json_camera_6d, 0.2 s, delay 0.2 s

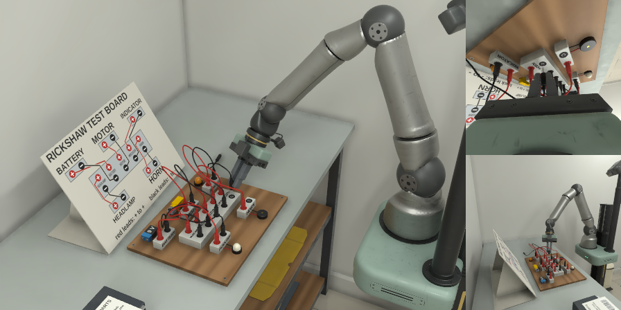R 5 73 1607, -44 88 17, 62 44 -66, 10. Camera 1048, -2 -83 -56
{"arm": {"position": [0.005, 0.073, 1.607], "rotation": [0.651, 0.188, 0.736, 0.615, 0.437, -0.656], "gripper": 0.010}}

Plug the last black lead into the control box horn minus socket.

{"arm": {"position": [0.005, 0.083, 1.614], "rotation": [0.651, 0.188, 0.736, 0.615, 0.437, -0.656], "gripper": 0.000}}
